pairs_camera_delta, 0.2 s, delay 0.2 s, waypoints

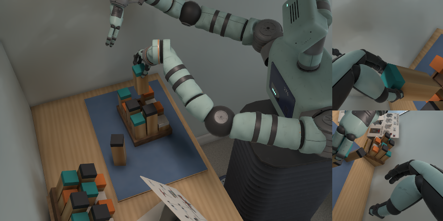R -194 -259 1223, -36 64 68, -4 72 -69, 58, tips 12 4 104, 18 74 105, 4 75 105. L -94 -149 1261, -32 63 71, 37 77 -52, 39, tips 13 -13 105, 17 -64 106, 3 -64 106. Base. Camera 1144, 1 -66 -75

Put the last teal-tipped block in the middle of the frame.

R: position x=-29 y=-2 z=-10 rotation rx=+2.5 ry=-3.7 rz=-1.4 grip=+1 thumb thumb_x=+0 thumb_y=+0 thumb_z=+0 index index_x=+0 index_y=+0 index_z=+0 middle middle_x=+0 middle_y=+0 middle_z=+0 | L: position x=-8 y=-5 z=+11 rotation rx=+0.4 ry=-1.2 rz=-0.6 grip=-15 thumb thumb_x=+1 thumb_y=-30 thumb_z=-9 index index_x=+0 index_y=+20 index_z=-5 middle middle_x=+0 middle_y=+12 middle_z=-3 | base forward=+0 left=+0 turn_left=+0.0
